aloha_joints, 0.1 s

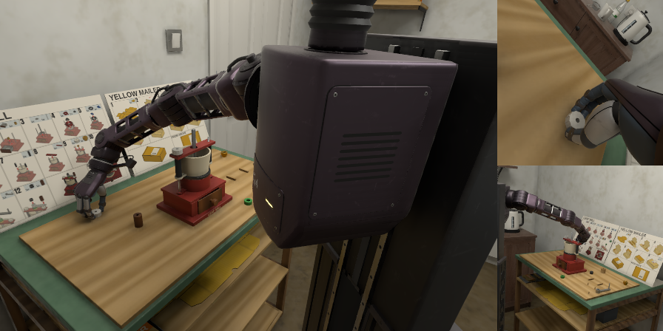R joints 56 63 -90 43 148 -56 -101, 452 -459 26, 1 0 -100, 62 79 1, 20, tips 13 22 104, 20 54 106, 5 54 105, -8 33 54, -18 33 48. Torso joints 719. Base. Camera 234 314 523, -25 -87 -43, -97 25 5
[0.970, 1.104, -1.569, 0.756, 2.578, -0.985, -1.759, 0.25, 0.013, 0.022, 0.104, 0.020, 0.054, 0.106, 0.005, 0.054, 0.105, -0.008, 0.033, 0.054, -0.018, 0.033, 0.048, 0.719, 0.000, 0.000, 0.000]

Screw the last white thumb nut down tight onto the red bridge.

[0.976, 1.113, -1.571, 0.772, 2.572, -0.981, -1.750, 0.06, 0.014, 0.034, 0.102, 0.019, 0.048, 0.104, 0.005, 0.048, 0.103, -0.008, 0.033, 0.052, -0.017, 0.033, 0.046, 0.719, 0.000, 0.000, 0.000]
